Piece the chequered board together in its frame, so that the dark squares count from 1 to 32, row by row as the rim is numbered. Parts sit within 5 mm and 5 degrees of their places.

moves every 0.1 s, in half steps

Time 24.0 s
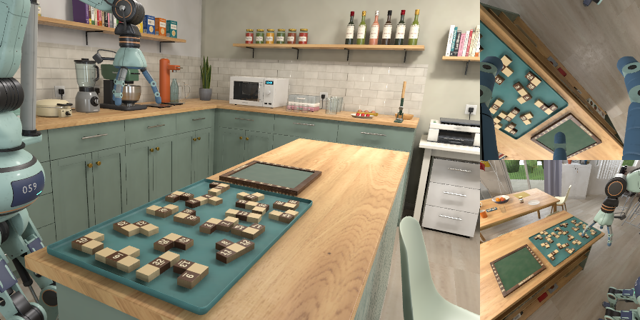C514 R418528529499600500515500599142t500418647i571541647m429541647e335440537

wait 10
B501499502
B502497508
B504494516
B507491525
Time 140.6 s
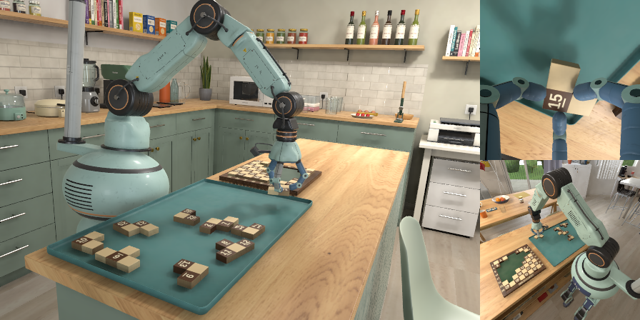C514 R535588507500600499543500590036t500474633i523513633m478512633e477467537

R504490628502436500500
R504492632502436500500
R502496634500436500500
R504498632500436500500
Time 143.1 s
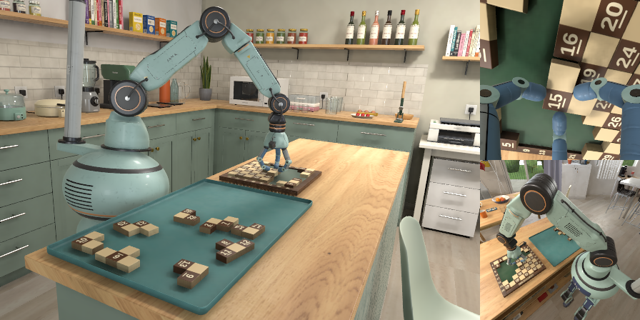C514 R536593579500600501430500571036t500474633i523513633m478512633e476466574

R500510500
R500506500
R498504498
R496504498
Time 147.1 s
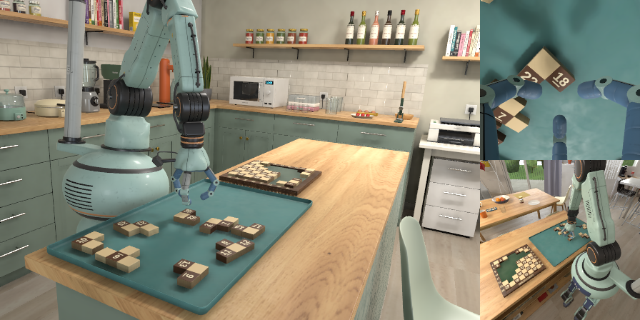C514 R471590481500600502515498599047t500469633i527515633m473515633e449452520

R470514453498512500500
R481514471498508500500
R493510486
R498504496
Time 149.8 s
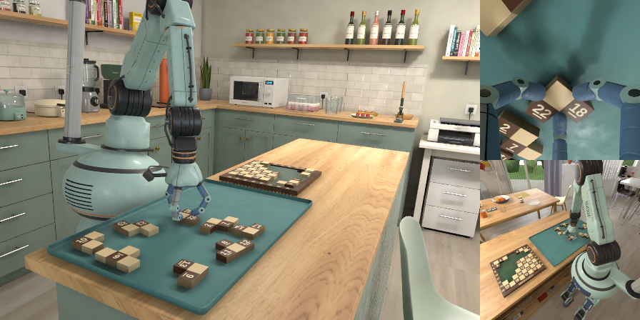C514 R466598474500600500522500597036t500473633i522512633m477513633e450458511

R502464504500504500500
R513464525500518500500
R530474549500536500500
R546480578500558500500
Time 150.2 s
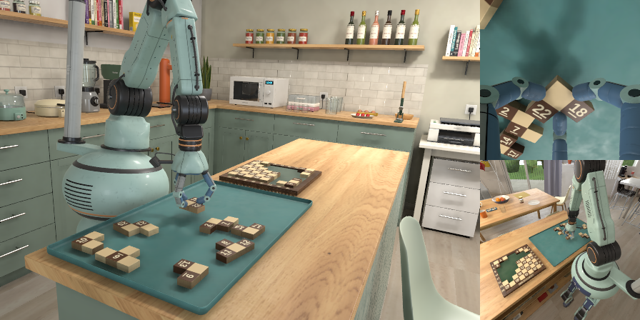C514 R471591482499600499541501591036t500473633i522512633m477513633e449453519

R559482599502574498500
R565486611502582498500
R565488613502584498500
R567490613502586498500
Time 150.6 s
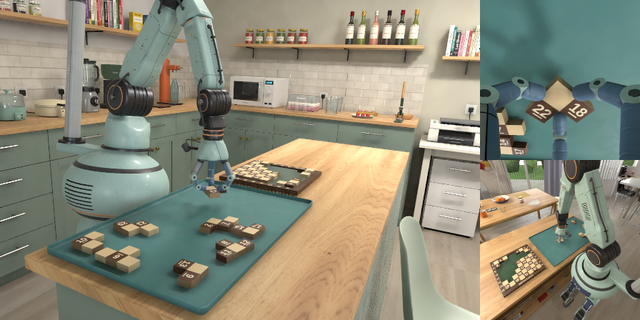C514 R484588505500600499586501551036t500473633i522512633m477513633e454450535

R569492615502588498500
R569494615502586498500
R567496613504586498500
R567496615504586498500
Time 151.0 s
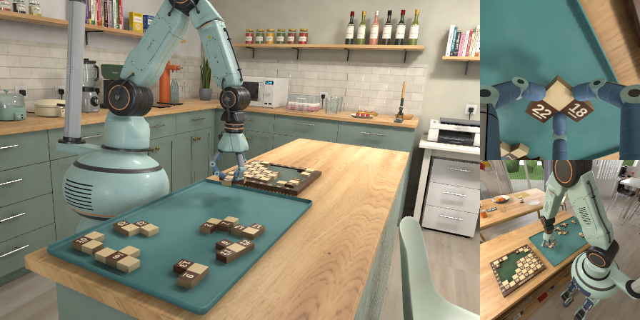C514 R497587527499600499600501496036t500473633i522512633m477513633e458449550

R569496615502586498500
R568498617502588498500
R568500617504586498500
R569500613504584498500
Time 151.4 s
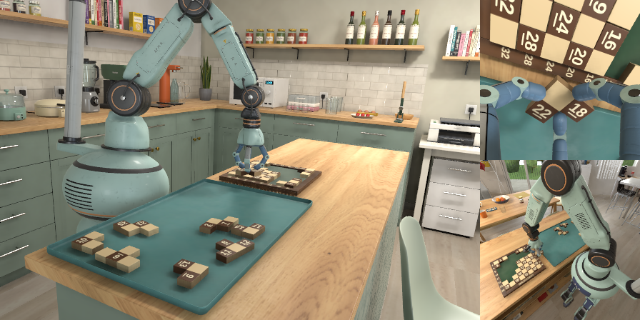C514 R513586555499600499572500431036t500473633i522512633m477513633e462452562

R567500613504586498500
R567504615502588500500
R569506613502586500500
R563508605502578498500
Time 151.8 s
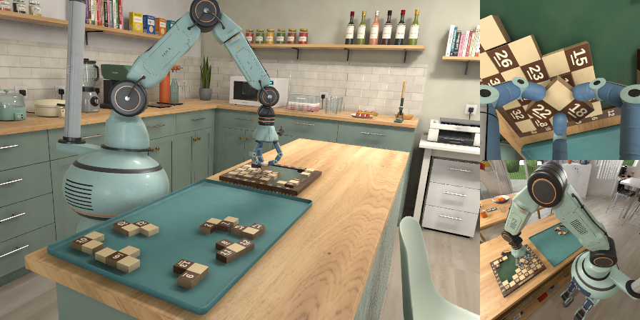C514 R527587580499600499516500401036t500473633i522512633m477513633e468459573

R556508593502568498500
R545510574502556498500
R535512558502544498500
R522512537502528498500
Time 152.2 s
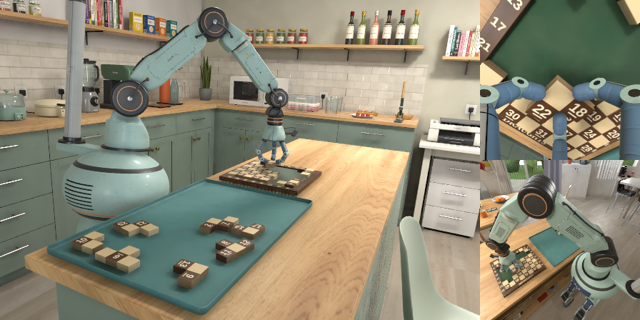C514 R535590595500600500478500402036t500473633i522512633m477513633e473466581

R513510521502516498500
R506506508502508500500
hold
hold
hold
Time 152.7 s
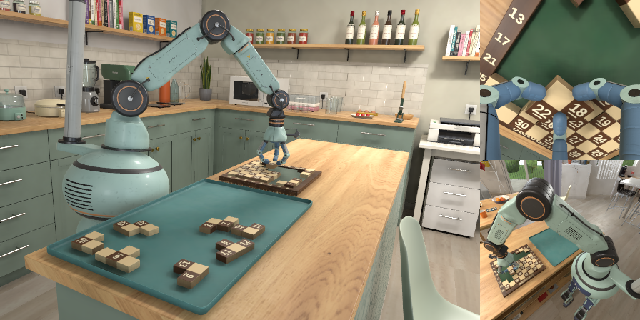C514 R536591597500600501473500404036t500473633i522512633m477513633e475468582

R500502500
R500506500498498502500
R500508500
R500506500
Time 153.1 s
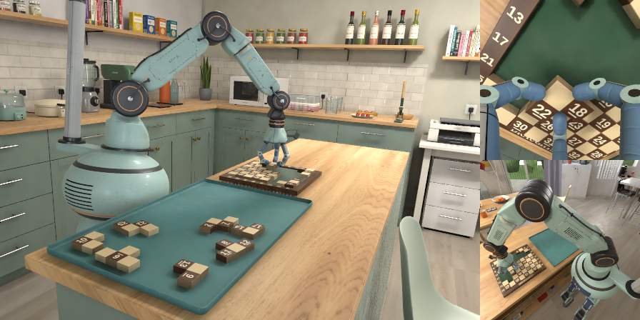C514 R537592597499600500474499403036t500473633i522512633m477513633e475469582

R498506500
R498506500
R500506500
R502508500
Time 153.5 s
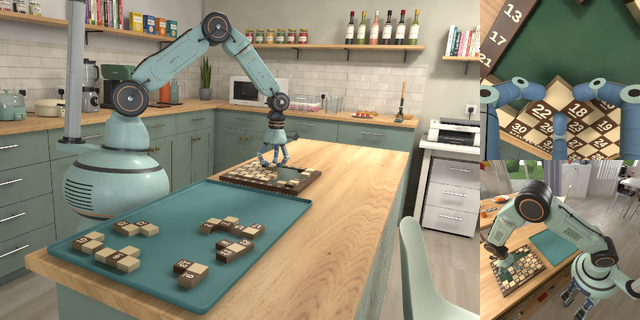C514 R536593596499600500474499403036t500473633i522512633m477513633e476469582

R500510500
R500508500
R498506500
R498504498
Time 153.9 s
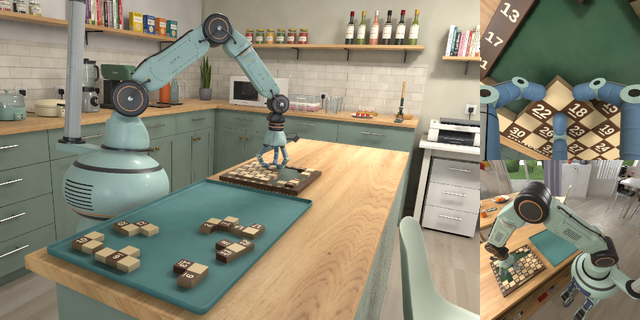C514 R536595596499600500474499403036t500473633i522512633m477513633e477470583

R496504498
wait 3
Rt500502499i497499498m503499498
Rt500501500i499500500m501500500
Rt500498500i502501500m498501500
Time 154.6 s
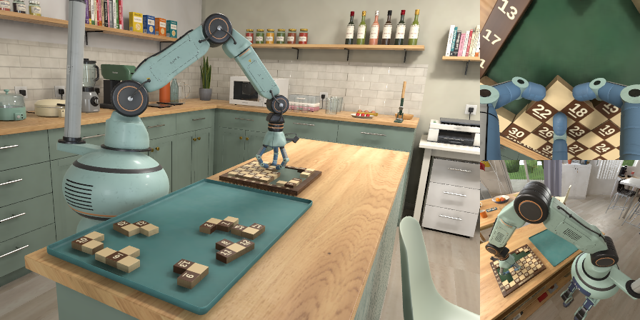C514 R536595596499600500474499403036t500473633i522512633m477513633e477470583

Rt500495500i504502500m496502500
Rt500494500i506504500m495503500
Rt500497500
hold
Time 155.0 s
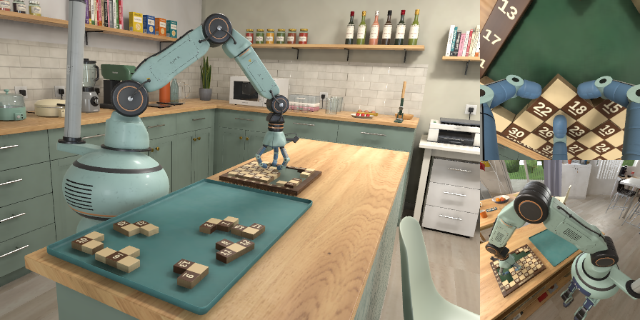C514 R536595596499600500474499403048t500468633i527516633m473516633e477470583

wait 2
Ri500500499
R500492500
R500480500
R497472486500504500500
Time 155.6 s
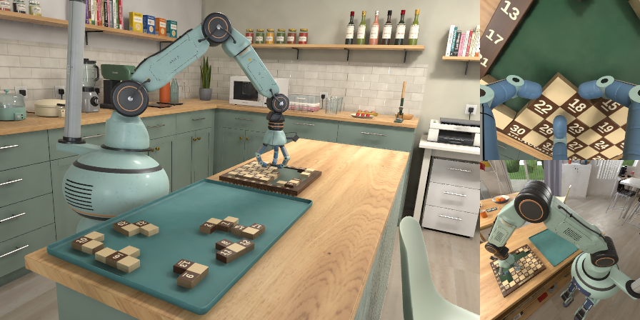C514 R536593596499600500474499403048t500468633i528516632m472516633e476469582

R490474459500514500500
R483482427500526500500
R479486399500536500500
R474488383500540500500
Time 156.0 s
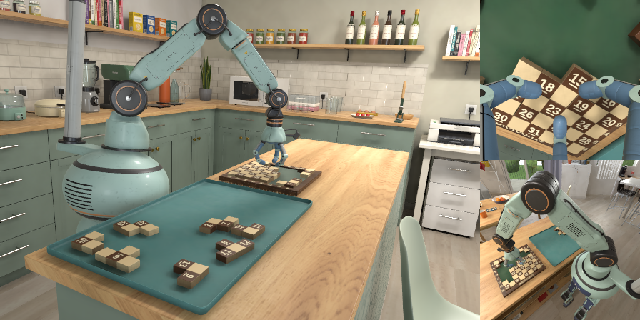C514 R533589581499600500457500410048t500468633i528516632m472516633e473463575

R472492377500542500500
R472494375500544502500
R472496375500544502500
R470496374498544500500
